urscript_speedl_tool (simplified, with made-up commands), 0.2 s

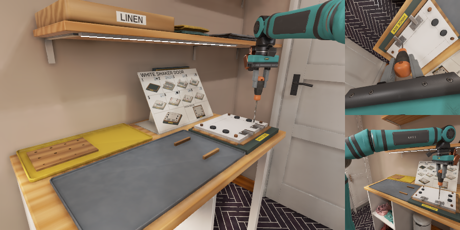R 370 124 841, 0 100 0, -99 0 -15, 31. Base. Camera 352, 0 30 95, 100 -1 0

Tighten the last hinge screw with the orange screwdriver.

speedl(in_tool([-0.010, -0.020, -0.004, 0.00, 0.01, -2.00]), a=5)
rq_move(196)
set_base([0.000, 0.000, 0.00])
